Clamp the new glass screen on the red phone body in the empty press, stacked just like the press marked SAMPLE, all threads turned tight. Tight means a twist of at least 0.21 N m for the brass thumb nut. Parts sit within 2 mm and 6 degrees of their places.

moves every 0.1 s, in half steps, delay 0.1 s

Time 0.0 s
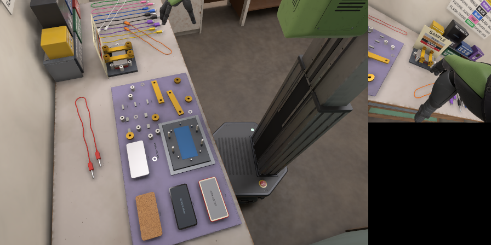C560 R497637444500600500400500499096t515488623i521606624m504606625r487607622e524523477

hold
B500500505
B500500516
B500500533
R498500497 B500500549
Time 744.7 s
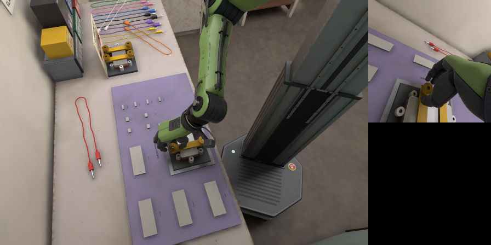C560 R494664323504600501400504495036t515521624i524572626m506573625r490540566e529590392

R501502502498468501500
hold
hold
R502500499500500500500
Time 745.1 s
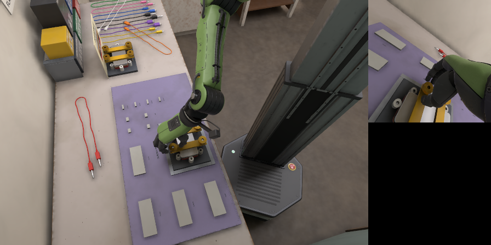C560 R494665323503600501403503476036t515521624i524572626m506573625r490540566e527585396

hold
hold
R500500500
Rt500504500i500495500m500496500
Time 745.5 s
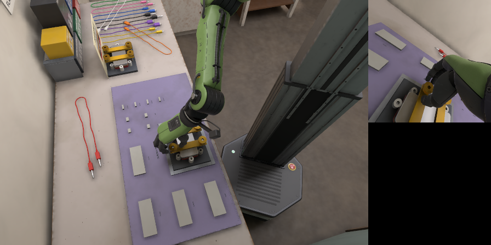C560 R494665323503600501403503476036t515521624i524572626m506573625r490540566e527585396

Rt500505500i500494500
Ri500494499m500496500
Rt500504500i500494499m500496500
Rt500504500i500494500m500496500
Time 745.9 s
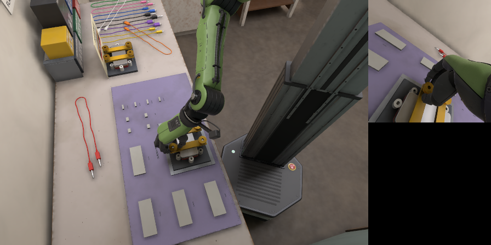C560 R494665323503600501403503476026t515526624i524566625m506569625r490540566e527585396

Rt500504500i500501500m500496500
Rt500504500i500501500m500495500
Rt501508498i499494498m500497499
Rt502523492i498485496m499490496r500500497
Rt503530487i497481494m499486493
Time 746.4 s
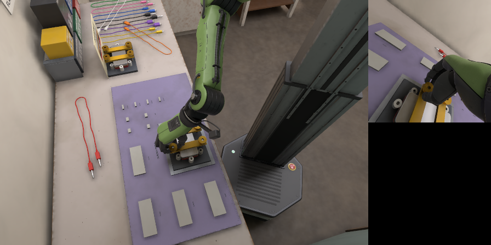C560 R494665323503600501403503476021t515529625i524565625m506566626r490540566e527585396

Rt503529488i497483494r500500497
Rt503529488i497483494m500485494r500500497
R500500500m500486494
Rr500500497
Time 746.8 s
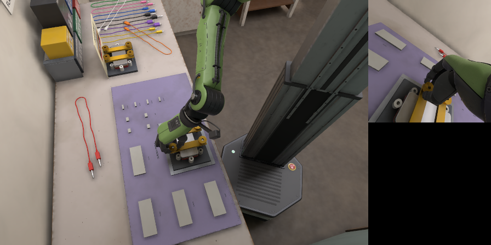C560 R494665323503600501403503476018t515531624i524563625m505564625r490540562e527585396

Rr500501497
R500500500500504500500
R500500500501530497500r500501497
R501500497501558497500
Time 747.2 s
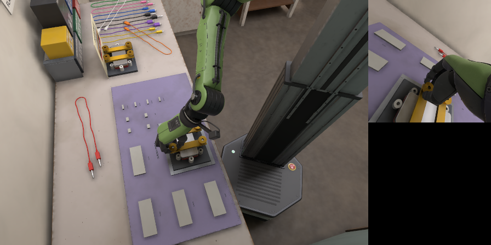C560 R494665323503600501402503478017t515531624i524563625m505564625r490541558e527585396

R498500497501572497500t504531487i497482494m500486494r500501498
R498500497502574499500t508535484i496481493m500483493
R497500499503574501500t512539480i496481492m500481491r500502499
R499500503503570501500t516541479i495482492m499479490
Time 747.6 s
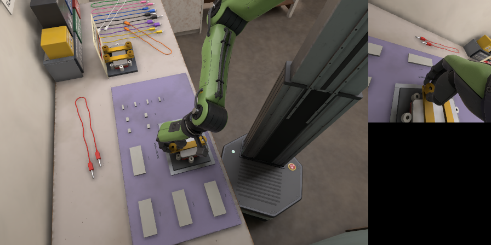C560 R494665321504600499404504528015t505532623i525559625m506565625r490542556e532594387

R502500503501546502500t520540479m499478489
R501500502501520502500t523540479i496482492
hold
R503498498t519531487i497486494m495483492
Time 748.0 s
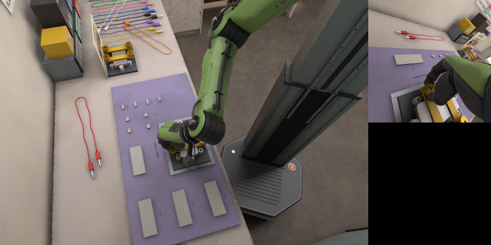C560 R494665322503600499415503553014t503532622i525559625m512563624r490543555e534599379

Rt505511497i496495498m497494498
Rt497499500i497501500m499501500
Rt499498500i499502500m500502500
Rt500497500i499504500m500503500
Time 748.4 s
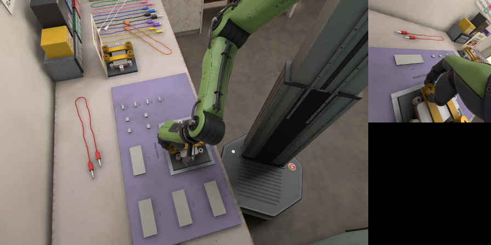C560 R493665322503600499415503553017t501530623i524561625m510565625r490543555e534599379

Rt501497500i499504500m500504500
Rt507490501i500510500m498509500r500498504
Rt510492501i500511500r500497506
Rt510495501i500508500m497502500r500498507
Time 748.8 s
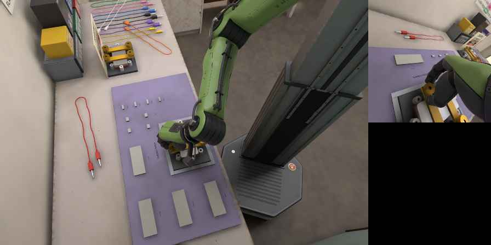C560 R494665322503600499415503553031t505524623i523569625m509572625r490542558e534599379

Rt506499501i500502500r500499506
Rt504500501i500499500r500500504
Rm499499500r500500503
hold
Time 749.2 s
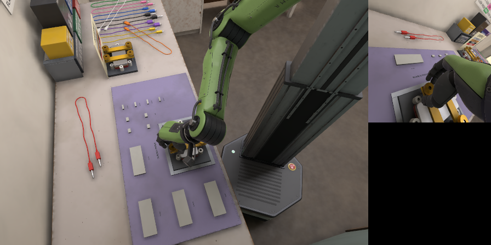C560 R494665322503600499415503553036t514521624i523573625m507572625r490541565e534599379

hold
R500492500
R500484500501496502500
R499482503501490502500
R500484507501482502500
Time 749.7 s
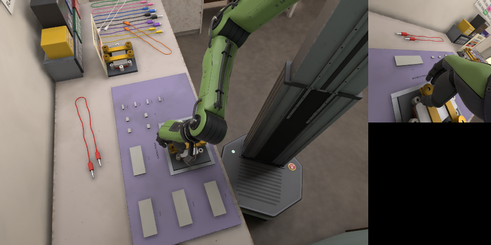C560 R494663322502600499414502551036t515521625i523573625m506572625r490541566e533598379

R498486511501474502500
R495490513501466502500
R496494515501464502500
R497496514501462502500
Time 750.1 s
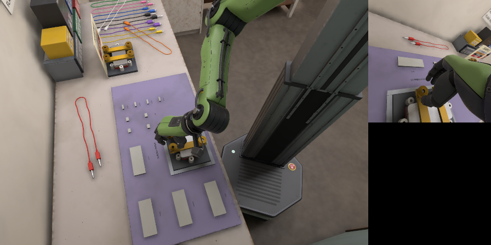C560 R493660324501600501406501533036t515521625i523573625m506572625r490541566e531594386

R497496514501462502500
R497496514498462501500
R497498514498462501500
R497498514500462500500
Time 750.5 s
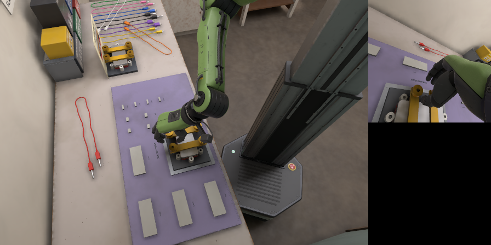C560 R492659327499600501400499507036t515521625i523573625m506572625r490541566e527586394

R497498514500462500500
R497498514500464500500
R497500514501464497500
R497500514501462497500
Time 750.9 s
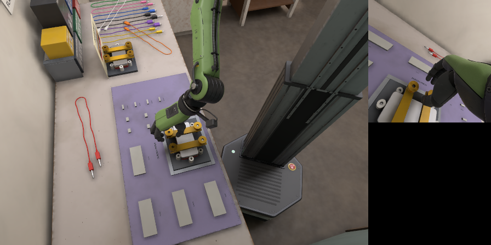C560 R491659330500600501402500480036t515521625i523573625m506572625r490541566e521576400

R496500515502462496500
R496502515504462495500
R497502517504464495500
R497502517505466494500
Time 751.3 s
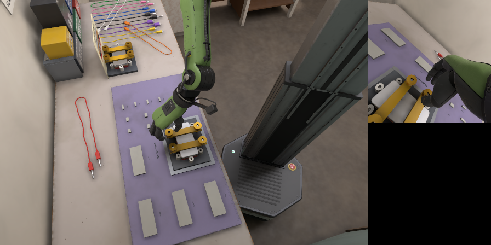C560 R491659333502600503411503454036t515521625i523573625m506572625r490541566e514564401

R497502514504470495500
R497502509504478495500
R497500507503488498500
R499500503
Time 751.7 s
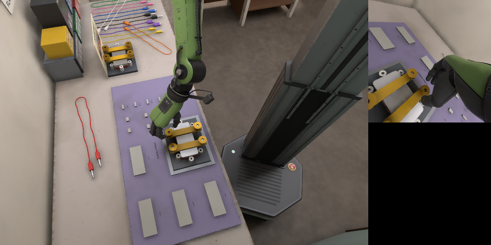C560 R490660336505600506422507438036t515521625i523573625m506572625r490541566e508556399

hold
R502500499500500500500
hold
hold
R500506500
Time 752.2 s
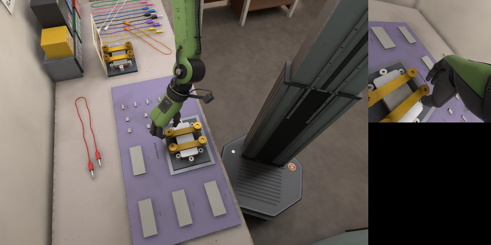C560 R490660336504600507422508437036t515521625i523573625m506572625r490541566e508556399

R500514500497500499500
R501522502496500501500
R503524501
R503516501
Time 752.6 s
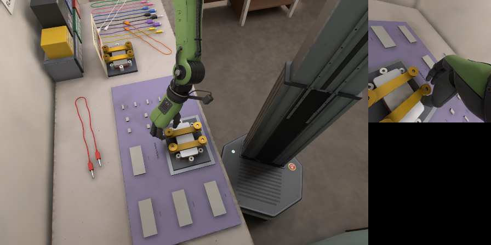C560 R490662336504600505423507437036t515521625i523573625m506572625r490541566e511559401

R501506497
hold
hold
hold
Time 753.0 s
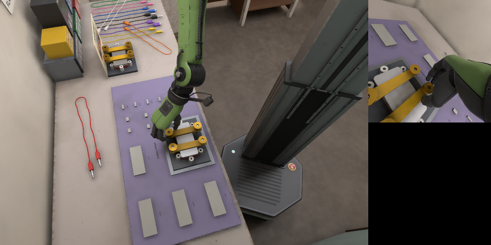C560 R490665336504600505423506437036t515521625i523573625m506572625r490541566e514563402

hold
Rt500505500i501497500m500496500
hold
Rt500505500i500496500m500496500
Rt500505500i500496500m500496500
Rt500505500i500496500m500496500
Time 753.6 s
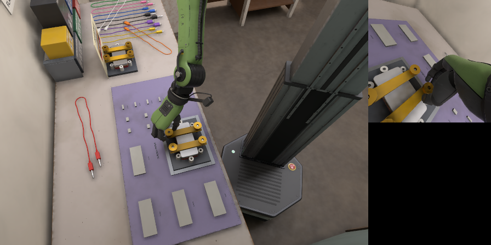C560 R490665336504600505423506437028t515526625i524570625m506568625r490541566e514563402

Rt500505500i500496500m500496500
Rt500499499i500496500m500495500
Ri500496500m500501500
Rt500504499i500501500m500499499
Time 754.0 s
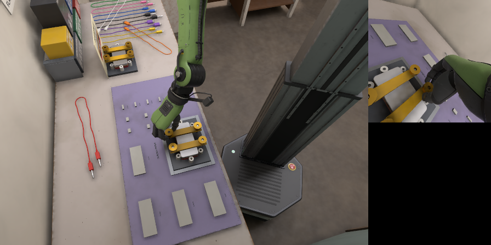C560 R490665336504600505423506437022t515528625i524565625m506565626r490541566e514563402

Rt502521495i499494498m500492497r500500499
Rt504535487i498487496m499485494r500500497
Ri498486495m499485494
Rr500500497
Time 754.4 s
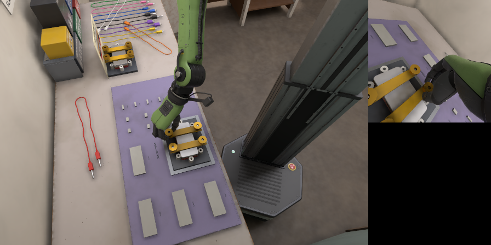C560 R490665336504600505423506437019t515530624i524564625m506565625r490541565e514563402

R499500498m500484493r500500497
Rt503534485i497485495m500483492
Rt504538482i497483494m499481491r500500497
Rt504537482i497484494
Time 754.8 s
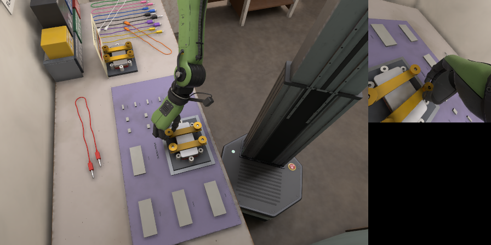C560 R490665336504600505422506437018t516531624i524563625m507564625r490541561e514563402

R500500500500506500500t502530487i498487495m499485493r500501497
R499500498498530501500t503534484i498485494m500483492r500501497
R499500498497556502500t504538482i498483494m500481491
R501500497498572504500t505535484i498487495m500483492r500501498
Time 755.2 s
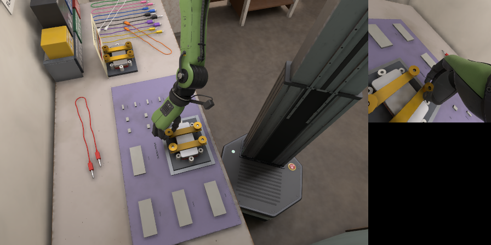C560 R491665336504600503415505448018t513530624i524562624m505564625r490542557e515565402

R501500497499576506500t508538482i497486495m500480491
R501500497499576506500t511541478i496484493m501479489r500501499
R499500498499572506500t514540479m500478489
R500500500499546503500t518540479
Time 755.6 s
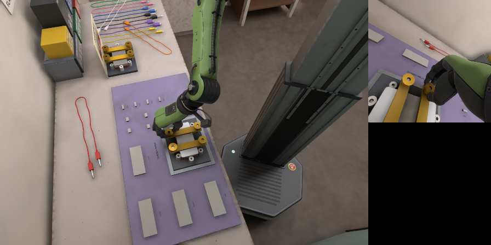C560 R491665335501600500400501498015t504533622i525560624m509566625r490543555e523578401

Rt521539480m496476488
R499500503500504500500t524539480i496488495m497475487
Rt519530488i497491496m497481491
R501500502t507512498i499496499m496492498
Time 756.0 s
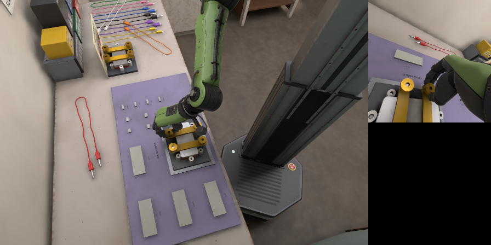C560 R490665336500600500401500512014t504533622i524560624m512564625r490543555e526583398

Rt497500499i500498499m497502500
Rt497499499i500499499m500504500
Rt499498499i500501499m500505500
Rt500497500i500502500m500505501
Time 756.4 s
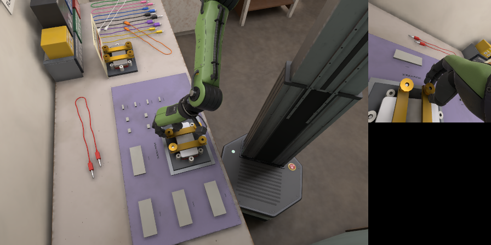C560 R490665335500600500401500512018t501531622i525562624m508567625r490543555e526583398

Rt507489501i500510501m499506500r500498505
Rt510490502i500513501m499503500r500499505
Rt510493502i499508501r500499505
Rt507498501i499502501r500499506
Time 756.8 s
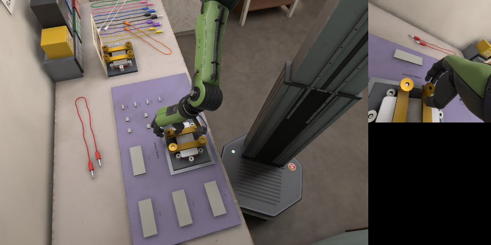C560 R490665335500600500401500512036t509521623i525573625m507573625r490541560e526583398

Rt504500501
Rr500499504
Rt502501500
hold
hold
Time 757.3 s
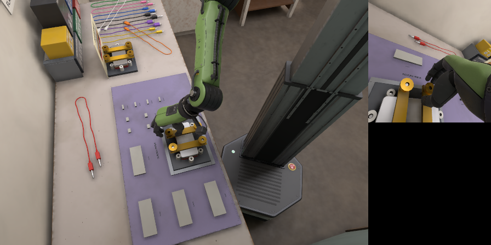C560 R490665335500600500401500512036t515521624i524572625m507573625r490540566e526583398

R500490500501500502500
R500480500499498503500
R500466500499496506500
R503460501499494506500
R502470499
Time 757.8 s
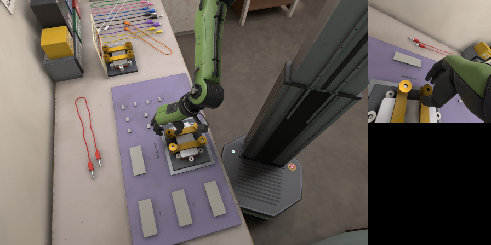C560 R490661335498600500401498511036t515522624i524572625m507573625r490540566e524580399

R500488500501498502500
hold
hold
B499500501
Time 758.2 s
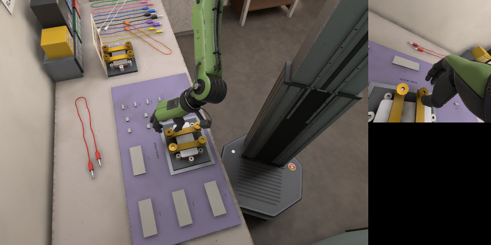C560 R490657335496600500400496509036t515522624i524572625m507573625r490540566e521576400

B492500509
B479500524
R503498501 B463499541
B451498555
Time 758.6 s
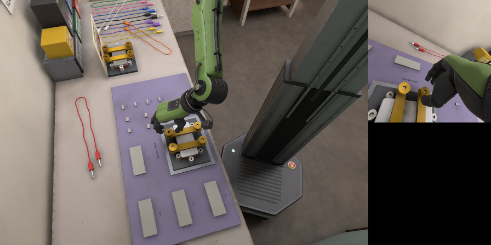C560 R492658334496600500400496506036t515522624i524572625m507573625r490540566e521576400

B443497565
B439496568
R499502498 B441496566
B447497559
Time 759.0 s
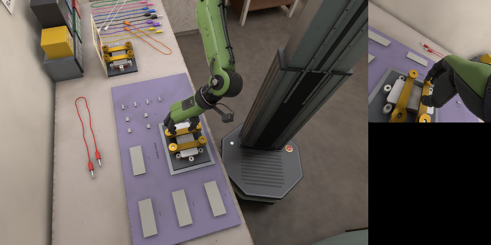C560 R503657335496600499401496488036t515522624i524572625m507573625r490540566e520577404

B457498547
B470499532
R499500498 B486499515
hold
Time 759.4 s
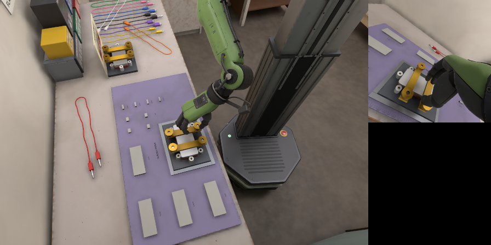C560 R511657337497600499403496474036t515522624i524572625m507573625r490540566e519577407

hold
hold
hold
hold
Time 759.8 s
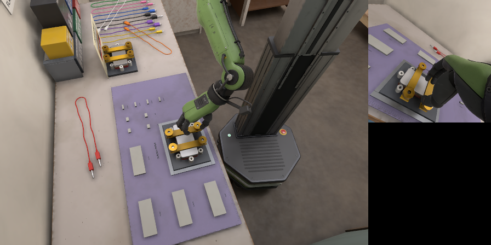C560 R511658336496600499404496474036t515522624i524572625m507573625r490540566e518577407

hold
R500500500
hold
hold
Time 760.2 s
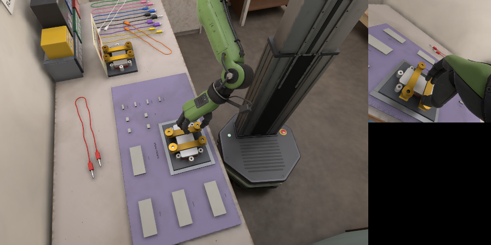C560 R511657336497600499404496474036t515522624i524572625m507573625r490540566e518576408

hold
R503500501500498500500 B500500500
R503500498500494500500
R504500495502490499500
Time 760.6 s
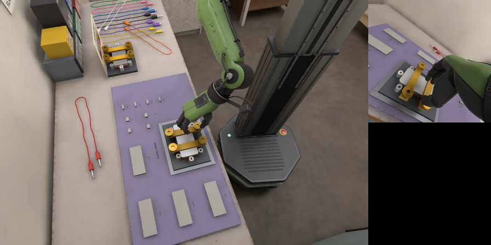C560 R511657336497600499404496473036t515522624i524572625m507573625r490540566e518576408

R505500494502488499500
R510500490501480497500
R514502485501472497500
R516504484502468496500
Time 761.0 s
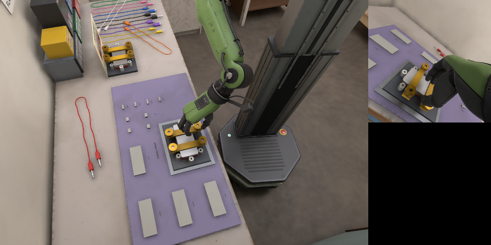C560 R513657335498600499407498464036t515522624i524572625m507573625r490540566e517575408

R516506482502466496500
R516506482501464497500
R516508484501466497500
R514508488502472499500
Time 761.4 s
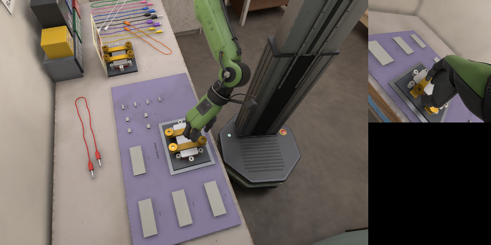C560 R516659331500600500418500443036t515522624i524572625m507573625r490540566e516573408

R509508492500480500500
R505504494500488500500
hold
hold
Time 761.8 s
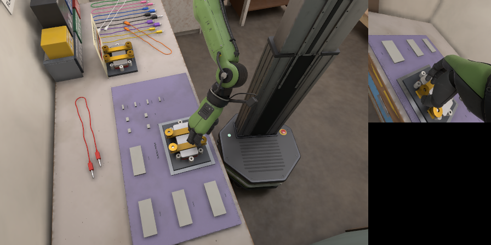C560 R518660329501600501428501431036t515522624i524572625m507573625r490540566e517574408

hold
R500506500
R502516499
R502522499501500497500
R502524499
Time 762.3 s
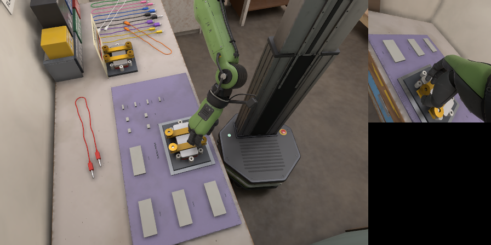C560 R518662329501600501428502430036t515522624i524572625m507573625r490540566e518575408

R500516500
hold
hold
hold
Rt500503500i499495500m499496500
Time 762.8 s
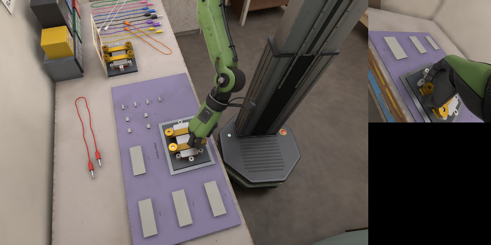C560 R518665329502600502428503430036t515522624i524572625m507573625r490540566e520578409

Rt500504500m499495500
Ri500494500m500495500
Rt500503500i500494500m500495500
Rt500503500i500495500m500495500
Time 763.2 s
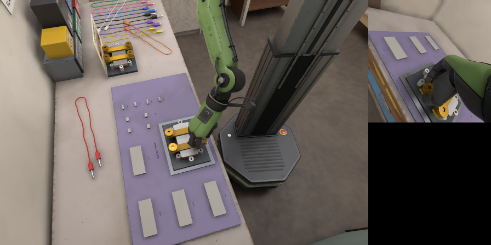C560 R518665329502600502428503430027t515525624i524567626m506568625r490540566e520578409

Rt500503500i500494500m500495500
Rt500504501i500499500m500500499
Rt500499500i500498499m500499499
Rt501515496i498491497m500492497r500500499
Rt503531487i497482493m499483493r500500497
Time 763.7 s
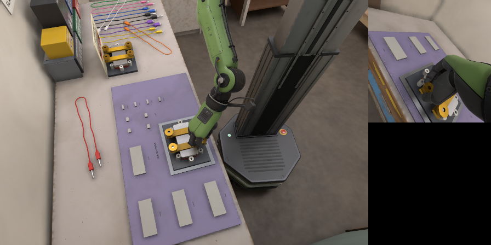C560 R518665329502600502428502430022t515527625i524564626m506565625r490540566e520578409

Rt505541479i496476490m499478489
Rm499479490r500500497
Rr500500497
Rm497479490
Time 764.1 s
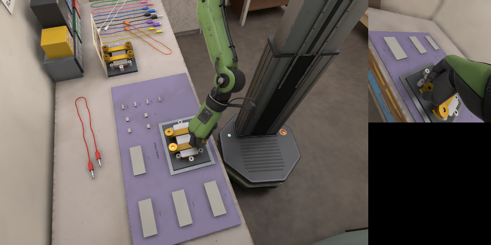C560 R518665329502600502428502430017t516530624i522562625m508563625r490540562e520578409

Rr500500497
R501498502500506500500
R498498501502534499500t504539480r500501497
R500498500502562499500
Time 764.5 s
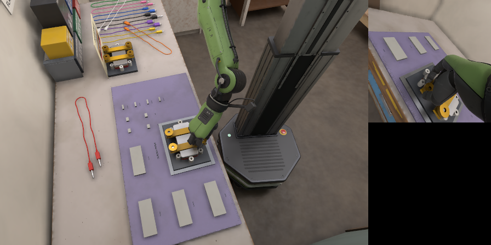C560 R518665329502600502426503433016t515530624i522562625m501561624r490540559e521579409

R501498497502578499500i498477491m504483492r500501498
R499500498503582501500
R499498498501584502500t511539480i496480491m504481490r500501499
R499498498501578502500
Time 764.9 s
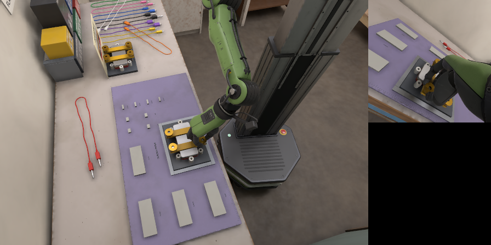C560 R518665329503600501402504481013t507531623i527557624m502562625r490541557e529590404

R500498500501550502500
R502498503501520502500t520538481i495485493m502477489r500501499
Rt523538480m502477488
Rt519531488i497489495m501482491r500501500
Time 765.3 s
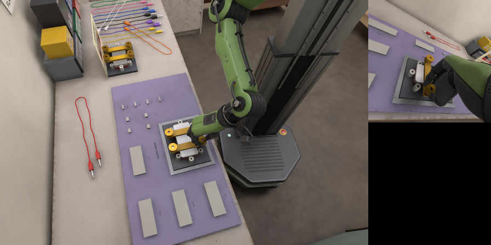C560 R518665328502600500401502510012t500532621i524555624m505564625r490543556e534596397

Rt506511497i499496498m499493497r500500501
Rt499500500i500500499m498500500r500499501
Rt499498500i500502500m499502500
Rt500497500i500503500m499503500
